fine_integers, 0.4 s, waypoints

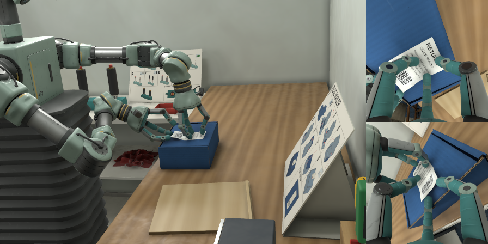R 496 61 103, 90 1 -44, -44 0 -90, 42, tips 0 -30 146, 25 13 146, -23 17 146. L 581 60 96, 15 0 -99, 99 0 15, 35, tips 0 26 147, 21 -13 146, -22 -13 146. Base. Camera 791 -1328 583, -17 94 -30, 99 14 -9
49554,6079,10297,-15426,15218,-9493,4236,0,-3008,14625,2538,1346,14633,-2310,1708,14637,58109,6015,9598,21375,21440,1621,3531,0,2641,14663,2144,-1277,14627,-2230,-1259,14635,0,0,0

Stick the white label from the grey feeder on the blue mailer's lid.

46620,4519,10817,-16048,15822,-8457,4483,0,-3017,14623,2630,1572,14646,-2660,1634,14630,57036,6126,9158,21347,21452,1656,3737,0,2606,14684,2362,-1378,14626,-2310,-1354,14649,-2,18,-1
